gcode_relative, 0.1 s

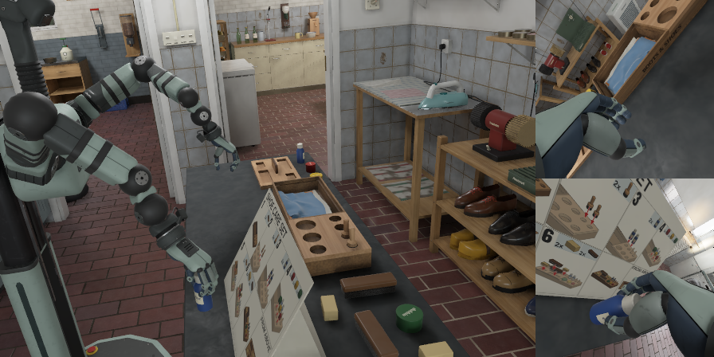R 442 -499 154, 0 0 -100, 76 -65 0, 29, tips 13 17 104, 18 59 105, 3 59 105, -10 53 102. L 555 130 182, -21 1 -98, -98 4 21, 36, tips 13 -15 105, 18 -63 105, 4 -64 105, -11 -64 102. Base. Camera 484 -1305 728, 14 91 -39, 98 -18 -8

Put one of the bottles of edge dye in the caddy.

T1 G91 G1 X1.8 Y17.5 Z4.8 A0.0 B0.0 C1.1 S14.2
T2 G91 G1 X0.0 Y0.0 Z0.0 A0.0 B0.0 C0.0 S36.3
